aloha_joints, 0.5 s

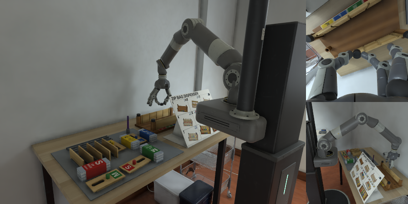R joints 2 50 -7 77 -11 64 -98, 717 -72 156, 0 0 -100, 33 94 0, 22, tips 0 -24 175, 30 94 176, 0 21 178, -30 96 176. Torso joints 763. Base. Camera -404 749 493, 81 -54 -24, -55 -84 2
[0.037, 0.864, -0.115, 1.336, -0.197, 1.112, -1.710, 0.14, 0.000, -0.024, 0.175, 0.030, 0.094, 0.176, 0.000, 0.021, 0.178, -0.030, 0.096, 0.176, 0.763, 0.000, 0.000, 0.000]

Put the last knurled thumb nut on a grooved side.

[0.344, 1.077, 0.163, 0.980, -0.519, 1.287, -2.591, 0.05, 0.000, -0.017, 0.173, 0.030, 0.094, 0.176, 0.000, 0.010, 0.174, -0.030, 0.096, 0.176, 0.764, 0.000, 0.000, 0.000]
